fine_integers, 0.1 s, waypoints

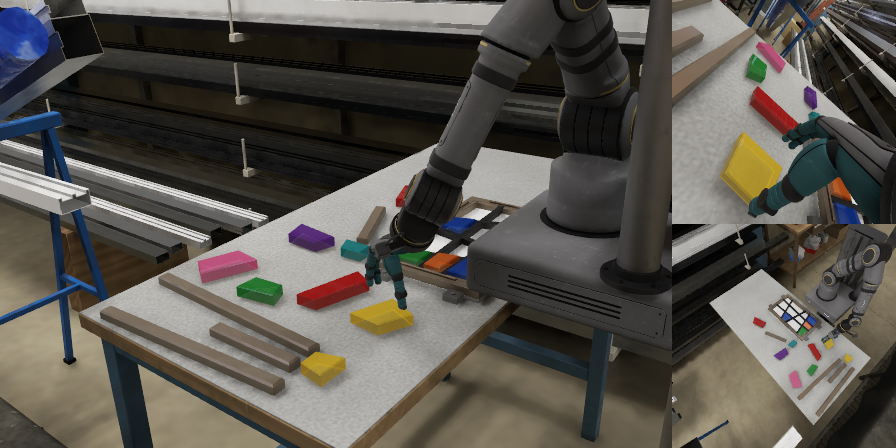R 280 243 55, 0 0 -100, 92 -40 0, 76, tips 13 -5 104, 18 84 106, 3 83 105. Base. Camera -272 1010 575, 59 -70 -39, -77 -63 -4
28022,24311,5520,26281,17206,-45,7626,1266,-532,10443,1773,8389,10550,296,8320,10533,0,0,0

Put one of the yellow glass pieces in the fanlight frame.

28020,24472,4949,26250,17237,-41,7423,1270,-327,10445,1770,8236,10552,299,8131,10532,-13,58,1
